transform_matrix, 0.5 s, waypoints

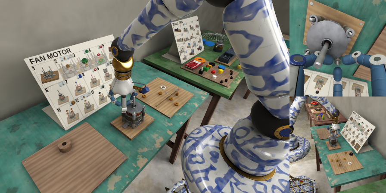R 484 174 88, 0 0 -100, -1 100 0, 21, tips 0 -18 132, 16 9 132, -16 9 132. Base. Camera 65 449 542, 58 -54 -62, -63 -77 8
matrix: -1.000 -0.006 0.005 0.484 -0.006 1.000 0.000 0.174 -0.005 0.000 -1.000 0.088; gripper: 0.021; thumb: 0.000 -0.018 0.132; index: 0.016 0.009 0.132; middle: -0.016 0.009 0.132
base: 0.000 0.000 0.000

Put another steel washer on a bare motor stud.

matrix: -0.997 0.077 -0.001 0.487 0.077 0.997 0.001 0.137 0.001 0.001 -1.000 0.152; gripper: 0.024; thumb: 0.000 -0.020 0.132; index: 0.018 0.010 0.132; middle: -0.018 0.010 0.132
